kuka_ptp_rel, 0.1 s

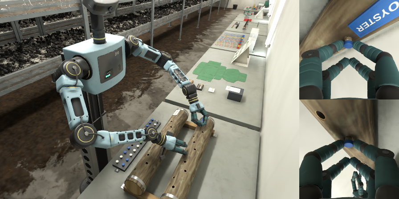R joints 41 33 -77 89 1 -27 -81, 569 -26 133, 71 47 -53, -70 34 -63, 12, tips 18 -15 131, 19 13 131, -19 8 131, -19 -6 130. L joints 46 51 -69 88 57 -31 -99, 602 208 150, 60 -35 -72, 67 71 22, 12, tips 18 12 131, 19 -16 131, -19 -6 130, -19 7 130. Torso joints 891. Base. Camera 720 -733 898, -38 74 -55, 88 47 3

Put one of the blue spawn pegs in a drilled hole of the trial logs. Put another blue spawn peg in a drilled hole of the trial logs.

R: PTP_REL {A1 0.40, A2 0.76, A3 -0.10, A4 1.38, A5 0.59, A6 -0.71, A7 -0.13}
R: GRIP(21.1)
R: SET_thumb({thumb_x 0.0, thumb_y -3.4, thumb_z 0.1})
R: SET_index({index_x 0.0, index_y 3.6, index_z 0.1})
R: SET_middle({middle_x 0.0, middle_y 4.9, middle_z 0.2})
R: SET_ring({ring_x 0.0, ring_y -6.3, ring_z 0.0})
L: PTP_REL {A1 0.28, A2 0.64, A3 0.20, A4 0.88, A5 0.26, A6 -0.52, A7 0.13}
L: GRIP(21.1)
L: SET_thumb({thumb_x 0.3, thumb_y 3.6, thumb_z 0.1})
L: SET_index({index_x 0.0, index_y -3.5, index_z 0.1})
L: SET_middle({middle_x 0.0, middle_y -5.5, middle_z 0.2})
L: SET_ring({ring_x 0.0, ring_y 5.5, ring_z 0.2})
